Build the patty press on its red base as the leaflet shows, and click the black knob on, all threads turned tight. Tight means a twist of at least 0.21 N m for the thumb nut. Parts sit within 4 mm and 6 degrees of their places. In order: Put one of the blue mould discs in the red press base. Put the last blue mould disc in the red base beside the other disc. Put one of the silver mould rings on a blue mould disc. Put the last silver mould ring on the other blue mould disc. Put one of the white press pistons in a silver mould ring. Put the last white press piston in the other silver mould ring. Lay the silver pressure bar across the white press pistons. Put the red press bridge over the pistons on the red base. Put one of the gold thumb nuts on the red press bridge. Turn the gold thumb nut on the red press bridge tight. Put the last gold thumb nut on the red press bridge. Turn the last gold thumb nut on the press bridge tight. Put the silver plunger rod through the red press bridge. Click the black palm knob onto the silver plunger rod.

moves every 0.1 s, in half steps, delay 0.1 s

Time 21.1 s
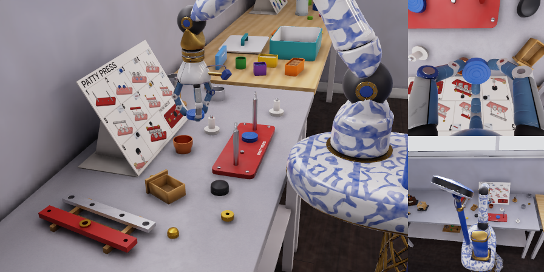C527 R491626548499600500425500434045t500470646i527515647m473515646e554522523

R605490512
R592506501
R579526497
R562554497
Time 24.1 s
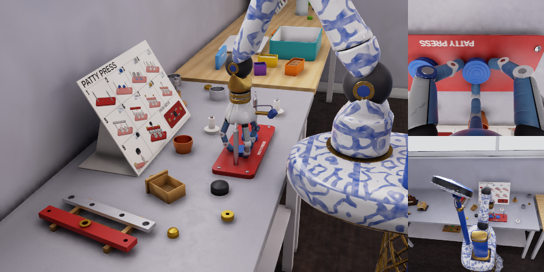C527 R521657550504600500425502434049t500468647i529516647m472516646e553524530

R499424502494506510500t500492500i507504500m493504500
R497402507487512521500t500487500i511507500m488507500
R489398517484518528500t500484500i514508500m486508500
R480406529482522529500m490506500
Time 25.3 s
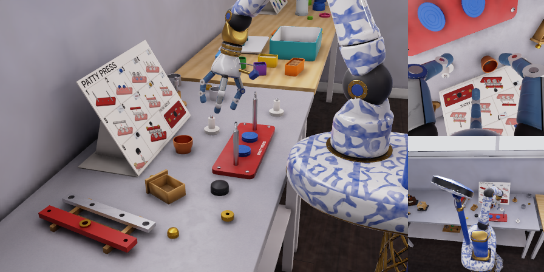C527 R505631569476596488413473460086t500449647i544525647m456526646e566519532

hold
hold
B500499500
B501495500
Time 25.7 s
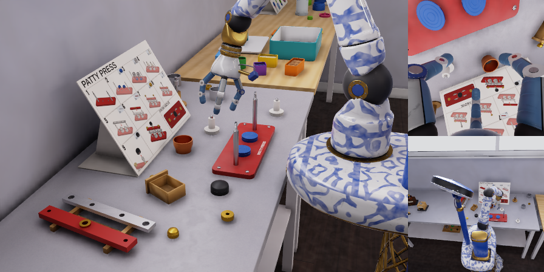C527 R505631569475596488413473460086t500449647i544525647m456526646e566520532

B503486500
B506475500
B508466501
B510458501
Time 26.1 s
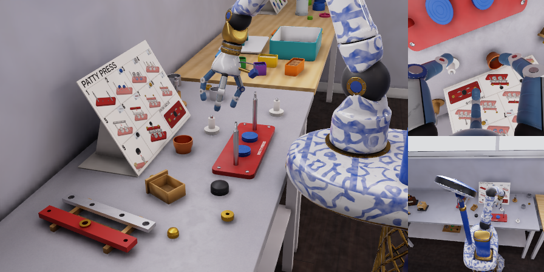C527 R505631574475596489413473460086t500449647i544525647m456526646e566519538

B512450501
B513443501
B514439501
B515437501
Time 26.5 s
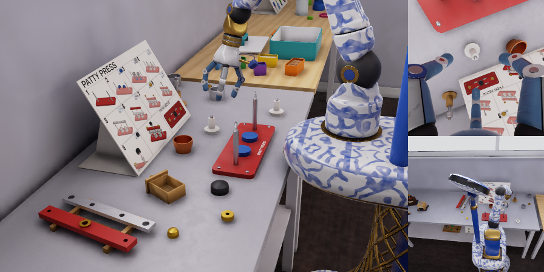C527 R508631598475596488413473460086t500449647i544525647m456526646e568519559

B515437500
B515437500
B514439501
B513444501
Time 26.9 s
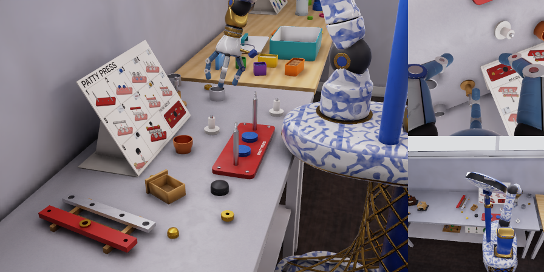C527 R510631625475596488413472460086t500449647i544525647m456526646e571519586

B511451501
B510458501
R501500498 B508467500
B506476500
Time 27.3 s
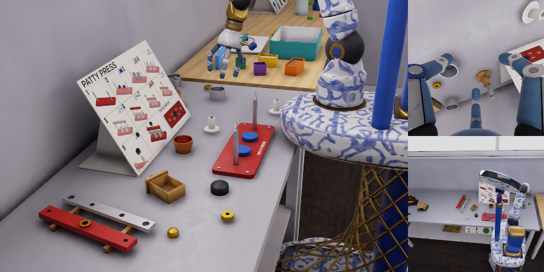C527 R512631645475596488413472459086t500449647i544525647m456526646e573519607

B503487500
hold
hold
hold
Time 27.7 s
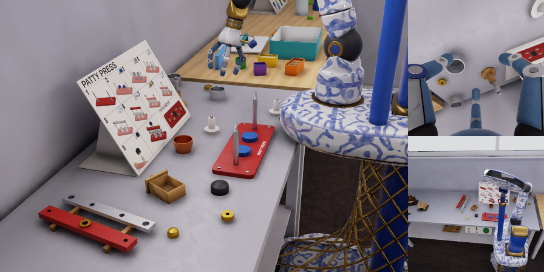C527 R513631650475596488413472459086t500449647i544525647m456526646e574519614

hold
R488504514500506500500
R472510532500512500500
R451518558500522500500
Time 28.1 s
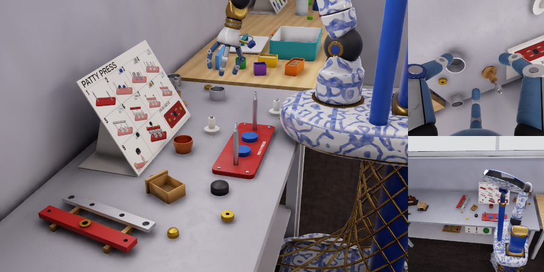C527 R511631652475596489412473462086t500449647i544525647m456526646e573520615

R436524578500532500500
R425528590500540500500
R420530597502546501500
R417532598502550501500
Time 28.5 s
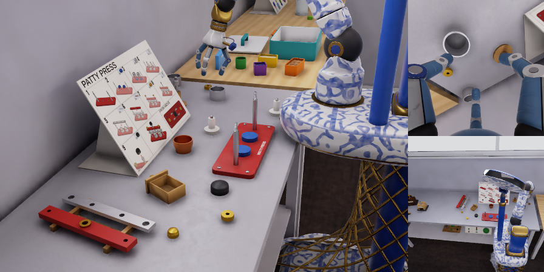C527 R500636666474596493406473480086t500449647i545525647m456526646e562528623

R418530596502550501500
R417530598504550502500
R417530598504548502500
R421530593503544503500
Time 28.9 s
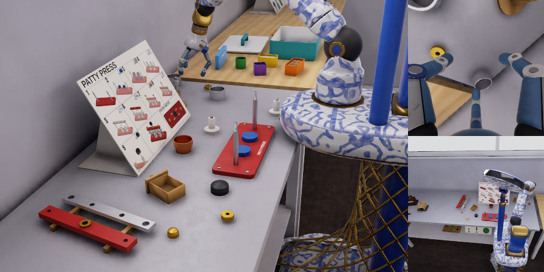C527 R482642686474597503404474514086t500449647i545525647m456526646e547544631

R429526584503538503500
R448520565503526503500
R466512542501516503500
R482506523
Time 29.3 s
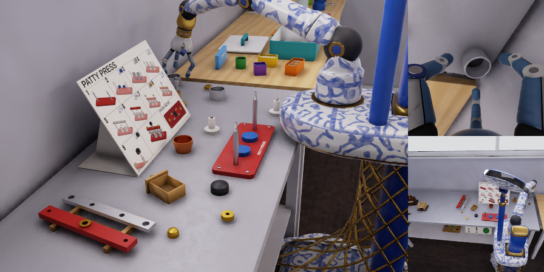C527 R467648704476596510412474540086t500449647i545525647m456526646e537567639

hold
R499500502502500501500
hold
Rt500503500i498499500m503499500
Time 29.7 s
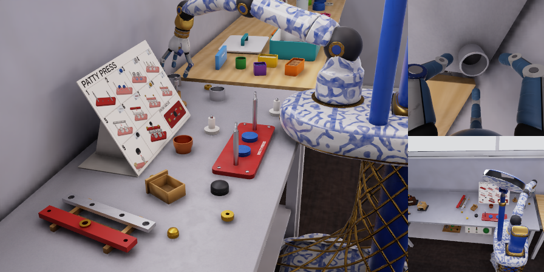C527 R466648706475596511413473541086t500449647i545525647m456526646e536573641

R500504500t500505500i496498500m505497500
R498510499t500505500
R498518499t500505500i496498500m504497500
R498522499502500501500t500501500i499499500m501499500
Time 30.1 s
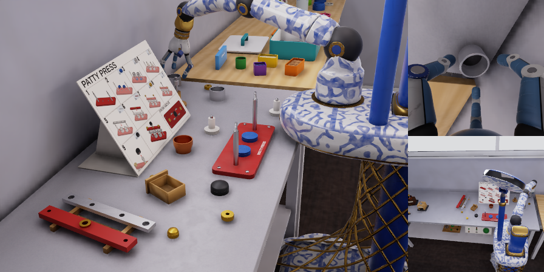C527 R465650706475596511413473541078t500454647i541524647m460523646e536573641

R500526500t500505499i494496499m506497499
R500526500t500501500i498499500m502499500
R502520501t500503500i496498500m503498500
R500514500t500499500i500501500m499501501
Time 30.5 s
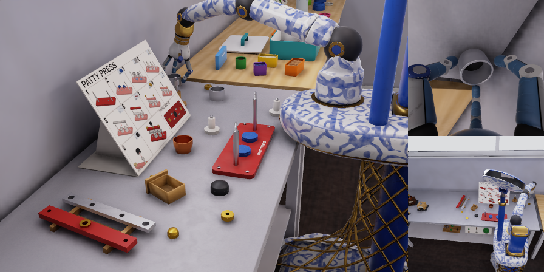C527 R465655706475596512413472541070t500457646i538521647m463521646e535575641

R500506500
Rt500499500
hold
hold
R500500500t500505500i495497500m505497500
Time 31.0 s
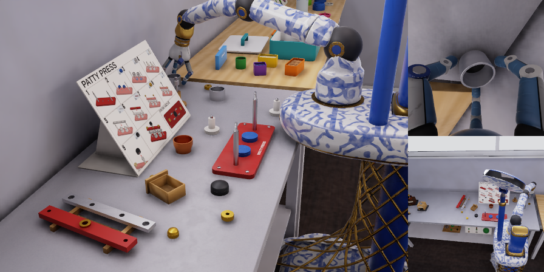C527 R465656706475596512413472541071t500456646i537522647m463522647e535576641

Rt500511500i490494500m510494500
Rt500512500i490494500m511494500
Rt500501500i499499500m502499500
Rt500502499i494497498m506497498
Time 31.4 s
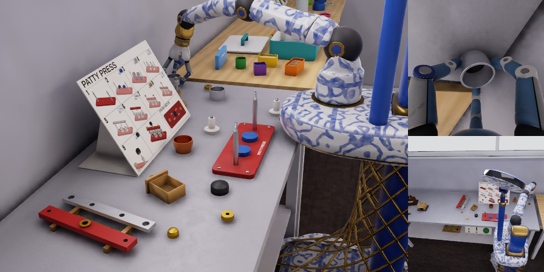C527 R465656706475596512413472541057t500464647i532519647m468518648e535576641

Rt500507497i488493496m511493495
Rt500510497i486492495m514492495
hold
hold
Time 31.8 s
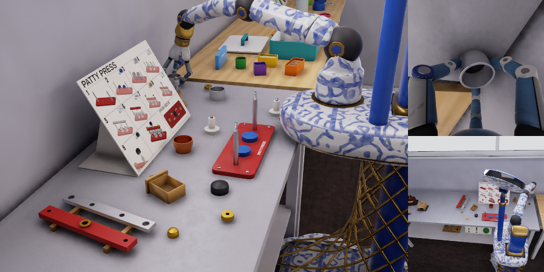C527 R465656706475596512413472541055t500464646i531518646m469517646e535576642

Rm513494496
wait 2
R500480500
R502460496500498500500
R509442484500494500500
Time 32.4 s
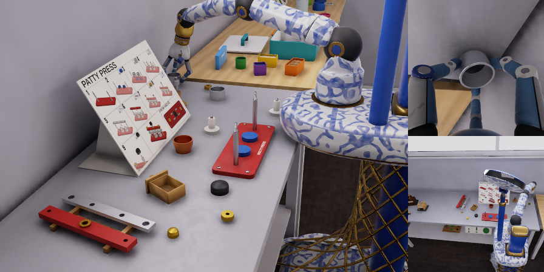C527 R465655706475596512413472541055t500464646i531518646m469517646e535575641

R515436467500488500500
R528438442500484500500
R538448423498482499500e523396443
R548460403498478499500
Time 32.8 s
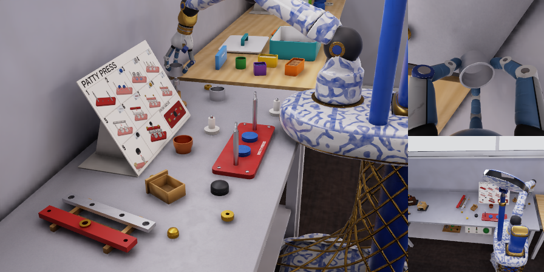C527 R468643700474596511410472534055t500464646i531518646m469517646e538560636

R552470392499476497500
R555478386499474497500
R555484386499472497500
R555488384498472499500
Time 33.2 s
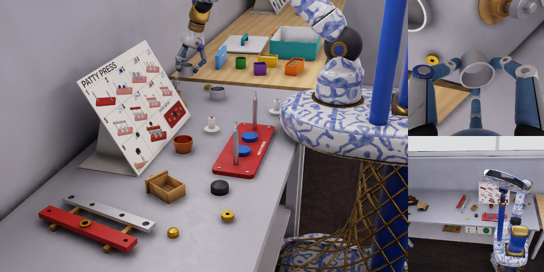C527 R480636675472596505405472516055t500464646i531518646m469517646e547539623

R555490384498474499500
R557490385499474497500
R554492388499474497500
R550500397497478497500
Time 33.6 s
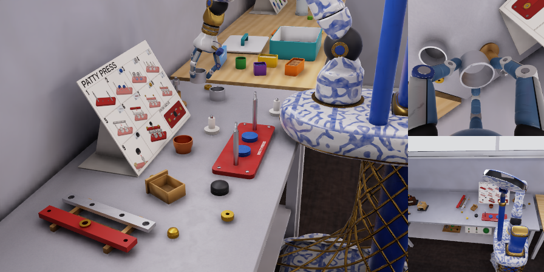C527 R492634651471596501404471498055t500464646i531518646m469517646e559526612

R543508410497482497500
R531518439499488497500
R515522467498492499500i487494496
R505516487
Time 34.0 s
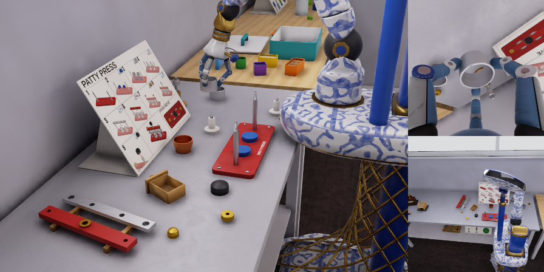C527 R500637635472596497405472487055t500464646i531518646m469517646e567520606

R502506496
R502500501
hold
hold
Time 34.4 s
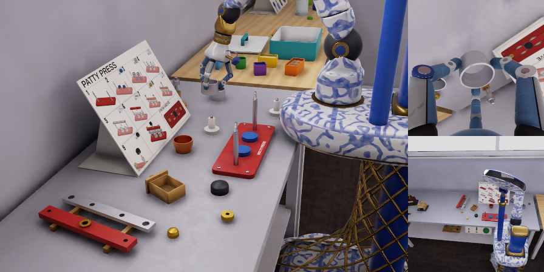C527 R500638634472596496405472486055t500464646i531518646m469517646e567521607

B495503500
B487509500
B478515500
B472520499
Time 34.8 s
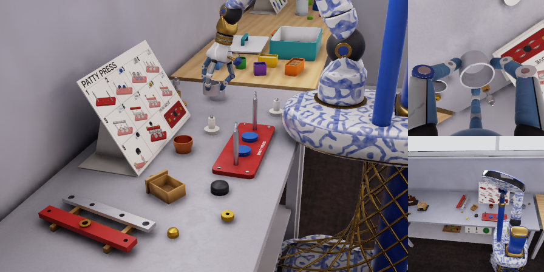C527 R502638632473596495405472486055t500464646i531518646m469517646e568521605

B467524499
B466525499
B467524500
B470521500
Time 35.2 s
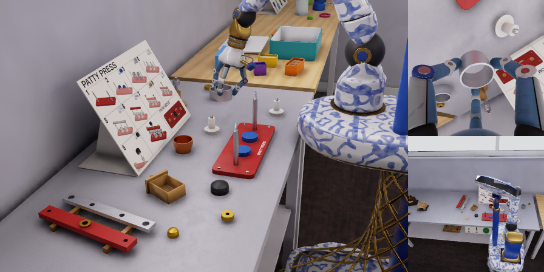C527 R513638617472596496405472486055t500464646i531518646m469517646e578521591

B476517500
B485511500
hold
hold
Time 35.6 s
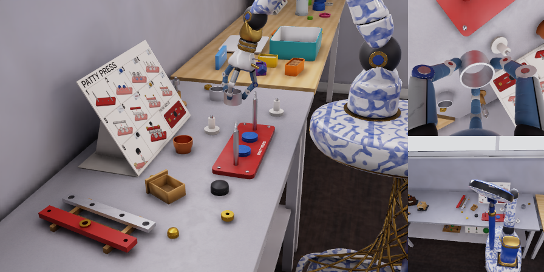C527 R519638608472596496405472486055t500464646i531518646m469517646e585521581

hold
hold
hold
hold
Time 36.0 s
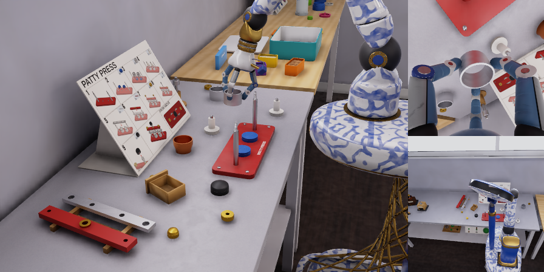C527 R519638608473596496405472486055t500464646i531518646m469517646e585521581

R495488491500496500500
R486476475500492500500
R472482448500486500500
R457496420500478500500
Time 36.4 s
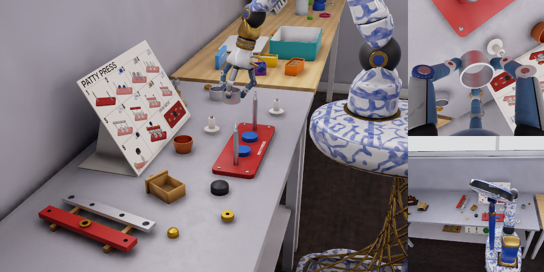C527 R517635605473596495406472483055t500464646i531518646m469517646e586520580

R450510400500470500500
R456516390500466500500
R477518385499466502500
R503520387497466501500
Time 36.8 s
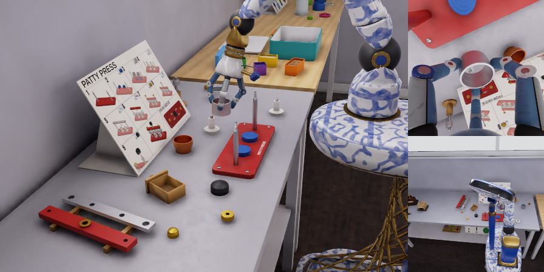C527 R508637586475596490410473465055t500464646i531518646m469517646e581521575

R532518390497466501500
R550518393500468500500
R558516405500472500500
R551514421500478500500
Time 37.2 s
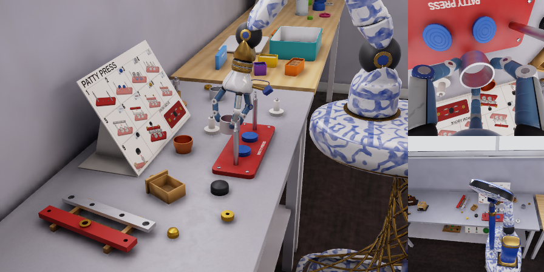C527 R514642560478596484423472443055t500464646i531518646m469517646e581521571

R535514450498486499500
R519514473
R506508491498498499500
hold
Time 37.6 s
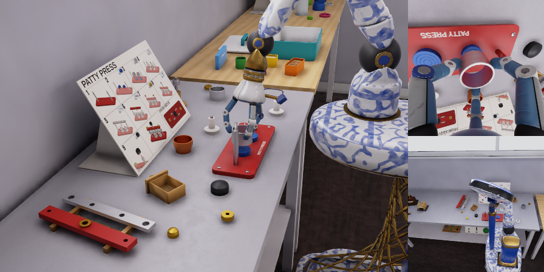C527 R521645550479596481428472436055t500464646i531518646m469517646e583520568

hold
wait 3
R501500498
hold
hold
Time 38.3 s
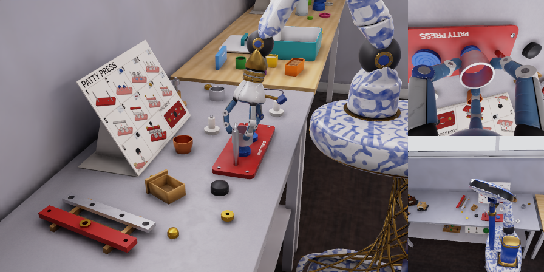C527 R521645550479596481428472436055t500464646i531518646m469517646e582520568

hold
R500508500503500499500
R500516500503500497500
R498520499502500496500
R498518499502500496500
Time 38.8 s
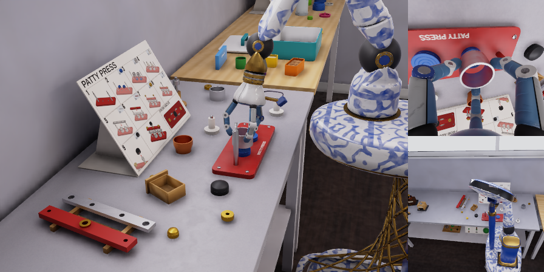C527 R521647550480596482428474436055t500464646i531518646m469517646e581521568

R500516500
R500516500
R502516501
R502516501
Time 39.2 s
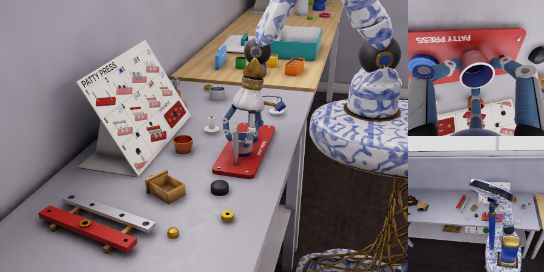C527 R521651550482597483428475436055t500464646i531518646m469517646e577523567

hold
R500502500
hold
hold
R500502500t500505499i493497499m507497499
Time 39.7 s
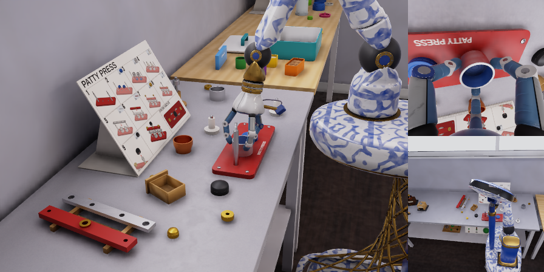C527 R521653550482597483428475436055t500464646i531518646m469517646e575524568

R500504500t500499500i499500500m501500500
Ri501500500m499500500
R500496500t500498500i501501500m499501500
R500478500t500498500i501501500m498501500
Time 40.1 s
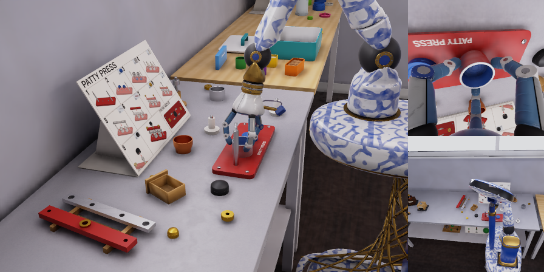C527 R521654550482597483428475436058t500463646i532518647m468518647e575524568

R500458500t500497500i502501500m498501500
R497444507t500492500i507504500m493505500
R492440520t500488500i511506500m489507500
R479448547i509506500
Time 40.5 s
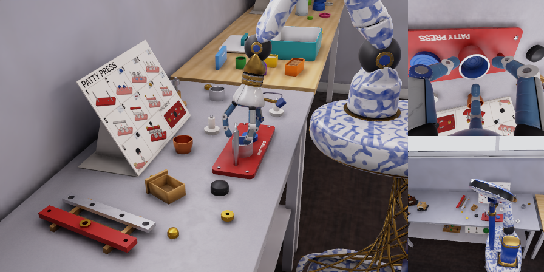C527 R521648550482597483428475436062t500460646i534519647m466519647e581521567

R466462575503500497500
R457482597505500493500
R451496610507500492500e459522522
R451504616508500490500i501500500
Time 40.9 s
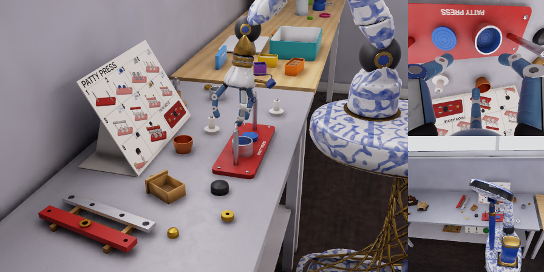C527 R514638565484598485427478435085t500449646i544526647m456525647e583520571

R453508617510500491500
R458510619510500491500
R465510619510500491500
R475510621510502491500
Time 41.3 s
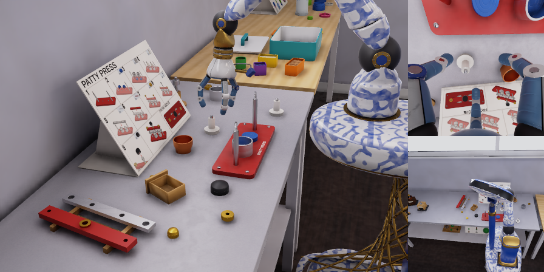C527 R505639590491599491426487434086t500449646i544525647m456525647e572527577

R481510622510502491500
R490510625510500491500
R499510625509500495500
R510510625505500498500
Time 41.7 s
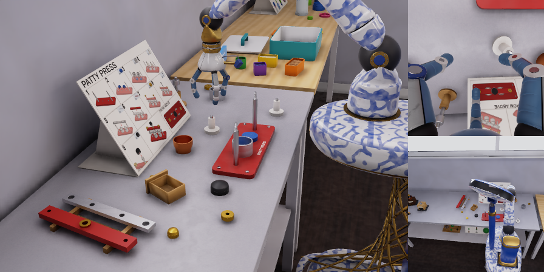C527 R501641616499600497425497434086t500449646i544525647m456525647e564536587

R516508625
R519508624
R521510623
R523512615
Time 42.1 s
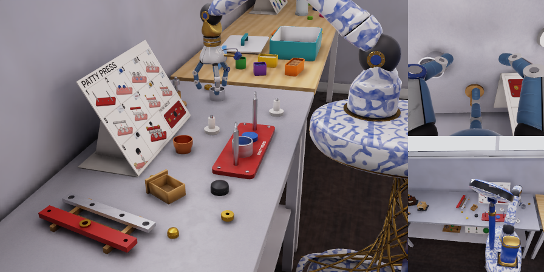C527 R504643642500600499425500434086t500449646i544525647m456525647e562544600

R520516601
R513522570
R506524539
R503516514502502501500
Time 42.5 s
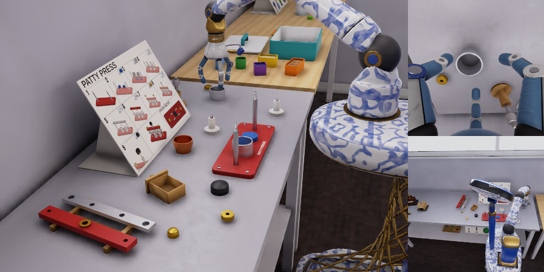C527 R508646663501600499425500434086t500449646i544525647m456525647e562553612

hold
hold
hold
R497516501t500503500i497499500m502499500
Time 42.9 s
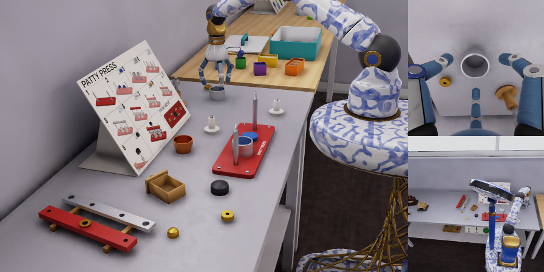C527 R508648665500600499424500434086t500449646i544525647m456525647e562555613

R497532503t500509500i493496500m507496500
R498540504t500512500i490494500m510494500e488520502
R499536502t500512500i490494500m510494500
R498524499t500512500i490494500m511494500
